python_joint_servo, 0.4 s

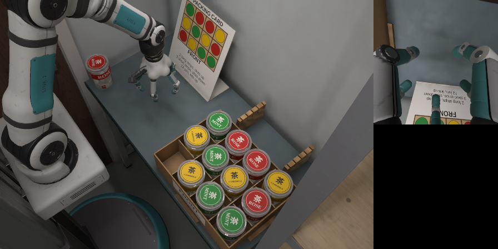R joints -16 21 123 -1 36 -28, 479 119 189, 1 -1 -100, 71 71 0, 99, tips 0 -57 147, 55 -18 147, 34 46 147, -33 47 147, -55 -17 146. Torso joints 799. Base. Camera 121 -552 1155, 30 43 -85, 80 -60 -2
arm.servo_j([-0.280, 0.359, 2.145, -0.014, 0.631, -0.491])
arm.gripper.move(0.099)
arm.move_thumb(0.000, -0.057, 0.147)
arm.move_index(0.055, -0.018, 0.147)
arm.move_middle(0.034, 0.046, 0.147)
arm.move_ring(-0.033, 0.047, 0.147)
arm.move_little(-0.055, -0.017, 0.146)
torso.move(0.799)
base.move(0.000, 0.000, 0.000)

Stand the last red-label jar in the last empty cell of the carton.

arm.servo_j([-0.517, 0.368, 2.135, -0.003, 0.634, -0.264])
arm.gripper.move(0.100)
arm.move_thumb(0.000, -0.058, 0.147)
arm.move_middle(0.034, 0.047, 0.147)
arm.move_ring(-0.034, 0.047, 0.147)
arm.move_little(-0.056, -0.018, 0.146)
